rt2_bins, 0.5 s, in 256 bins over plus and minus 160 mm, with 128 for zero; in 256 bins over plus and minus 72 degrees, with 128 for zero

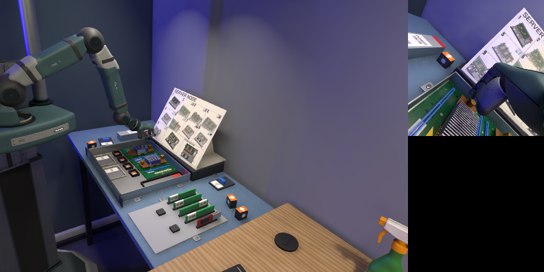R 195 566 908, 7 25 -97, 25 93 26, 0, tips 21 44 80, 17 48 125, 6 44 75. Base. Camera 1090 -451 1548, -45 80 -40, 85 52 9

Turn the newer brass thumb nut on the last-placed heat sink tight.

0 144 120 142 128 128 124 255 128 128 128 128 128 128 128 128 128 128 128 128
